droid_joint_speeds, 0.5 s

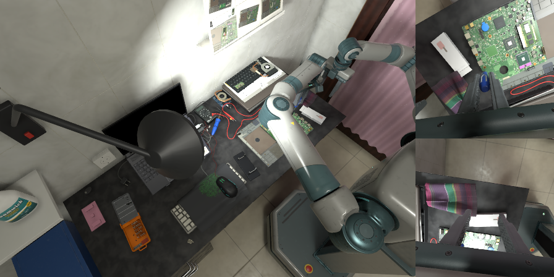R joints 68 61 -58 122 87 -106 -32, 497 -347 147, 0 0 -100, -100 1 0, 60. L joints 95 -12 -99 72 97 -82 -114, 551 -214 116, 0 1 -100, 31 95 0, 19. Torso joints 625. Base. Camera 252 577 1131, 39 -27 -88, -65 -76 -5

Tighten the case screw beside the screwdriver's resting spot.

[0.00, 0.00, 0.00, 0.00, 0.00, 0.00, 0.00, 0.53, 0.07, -0.02, -0.10, -0.01, 0.10, 0.09, 2.11, 1.00, 0.002, 0.000, 0.000, 0.000]
